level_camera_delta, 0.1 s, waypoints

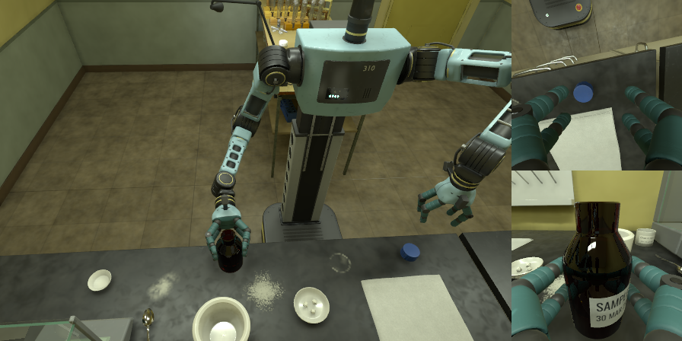R -53 742 421, 15 9 -99, -99 0 -15, 60, tips 19 -37 130, 19 39 131, -19 39 131, -19 -38 131. L 512 678 500, 0 100 0, 99 0 -14, 63, tips 19 40 131, 19 -40 131, -19 -40 131, -19 40 131. Camera 826, 2 72 70, 100 -2 0

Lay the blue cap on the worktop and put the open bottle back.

R451500501500512500485t500532492i500449480m500449480r500549480 L501500500500500500501t500500500i500500500m500500500r500500500
